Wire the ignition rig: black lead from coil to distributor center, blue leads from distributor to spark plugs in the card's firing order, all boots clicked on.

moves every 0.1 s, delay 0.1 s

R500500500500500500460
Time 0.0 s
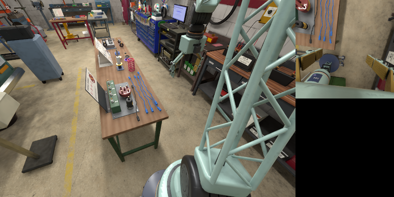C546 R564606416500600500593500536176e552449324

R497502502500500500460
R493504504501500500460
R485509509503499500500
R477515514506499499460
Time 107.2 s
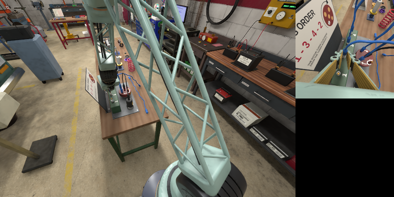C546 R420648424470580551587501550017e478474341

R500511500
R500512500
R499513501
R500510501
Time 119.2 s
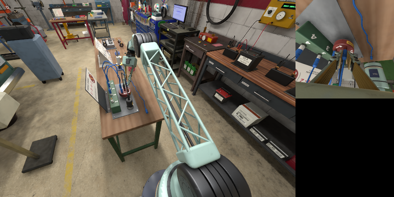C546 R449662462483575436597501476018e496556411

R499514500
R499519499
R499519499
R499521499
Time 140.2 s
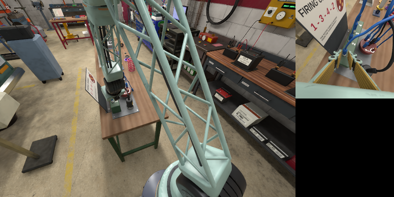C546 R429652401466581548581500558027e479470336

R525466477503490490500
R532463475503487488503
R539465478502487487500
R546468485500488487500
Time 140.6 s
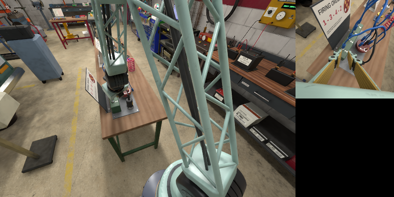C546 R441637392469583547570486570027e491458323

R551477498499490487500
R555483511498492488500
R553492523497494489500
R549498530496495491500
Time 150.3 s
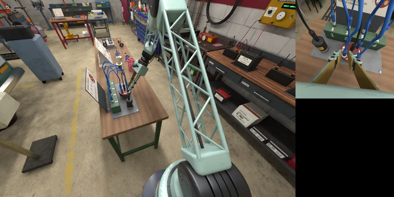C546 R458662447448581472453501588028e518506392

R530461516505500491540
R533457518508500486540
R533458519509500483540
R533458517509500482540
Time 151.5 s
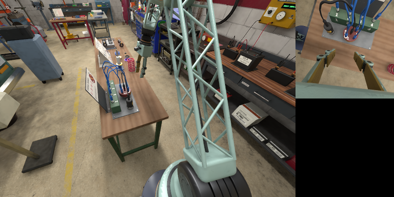C546 R482632460478597489453499588084e521484374

hold
hold
hold
hold
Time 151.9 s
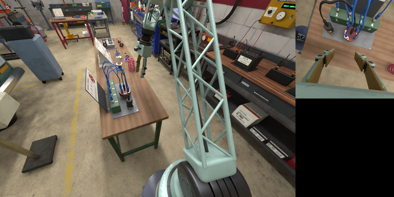C546 R482632460478597489453500588090e520484374

hold
hold
hold
hold
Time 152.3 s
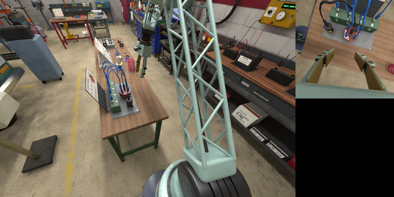C546 R482632460478597489453500588090e520484374

done
